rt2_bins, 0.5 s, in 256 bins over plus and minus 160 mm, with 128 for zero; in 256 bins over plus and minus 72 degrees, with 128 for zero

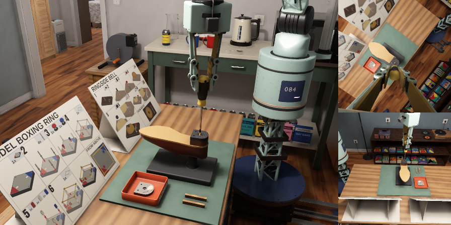R 697 -573 1170, 0 0 -100, -14 99 0, 32. Base. Camera 1602 -733 1505, -90 5 -43, 6 100 1

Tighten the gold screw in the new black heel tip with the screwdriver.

0 128 128 128 128 128 207 255 128 128 128
